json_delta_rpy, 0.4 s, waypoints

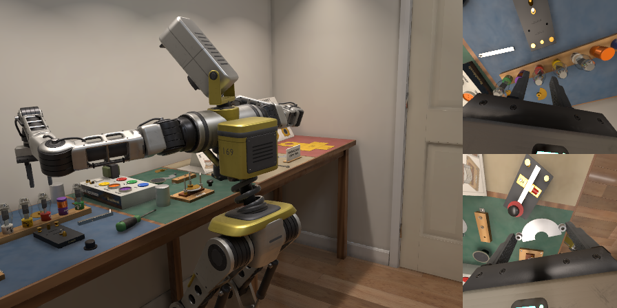R 314 -284 149, 0 -1 -100, -86 -51 0, 100. L 401 468 157, -1 -1 -100, 41 91 -1, 42. Base. Camera -937 915 501, 70 -68 -21, -70 -71 -4

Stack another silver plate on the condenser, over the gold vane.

{"right": {"position": {"x": 6.2, "y": 45.4, "z": -1.7}, "rotation": {"roll": -0.2, "pitch": -0.4, "yaw": 47.4}, "grip": 0.83}, "left": {"position": {"x": 86.7, "y": -20.1, "z": -1.7}, "rotation": {"roll": 0.3, "pitch": -0.5, "yaw": -30.1}}, "base": {"forward": 0.1, "left": 0.0, "turn_left": 0.0}}
